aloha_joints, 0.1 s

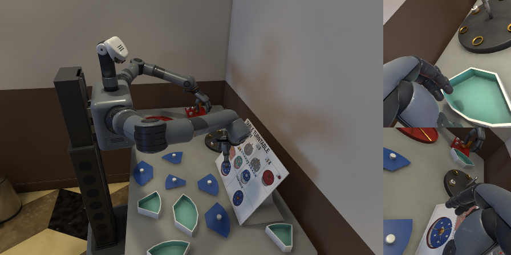R joints 96 100 -98 111 138 -60 -63, 492 -307 180, -1 0 -100, 21 98 -1, 96, tips 17 -13 122, 29 106 123, 6 107 125, -18 107 121. L joints 62 85 -73 101 103 -37 -16, 616 319 91, 2 -1 -100, -78 63 -2, 45, tips 17 -16 124, 26 -77 125, 6 -77 125, -13 -40 67. Torso joints 567. Base. Camera 81 -1093 841, 27 82 -51, 95 -30 2
[1.086, 1.477, -1.272, 1.756, 1.799, -0.648, -0.273, 0.47, 0.017, -0.016, 0.124, 0.026, -0.077, 0.125, 0.006, -0.077, 0.125, -0.013, -0.040, 0.067, 1.677, 1.750, -1.710, 1.938, 2.413, -1.045, -1.101, 1.00, 0.017, -0.013, 0.122, 0.029, 0.106, 0.123, 0.006, 0.107, 0.125, -0.018, 0.107, 0.121, 0.567, 0.000, 0.000, 0.000]

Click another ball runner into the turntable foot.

[0.992, 1.510, -1.179, 1.634, 2.057, -0.752, -0.658, 0.47, 0.017, -0.016, 0.124, 0.026, -0.077, 0.125, 0.006, -0.077, 0.125, -0.013, -0.040, 0.067, 1.677, 1.750, -1.710, 1.937, 2.412, -1.045, -1.101, 1.00, 0.017, -0.013, 0.122, 0.029, 0.106, 0.124, 0.006, 0.107, 0.125, -0.018, 0.107, 0.121, 0.567, 0.000, 0.000, 0.000]
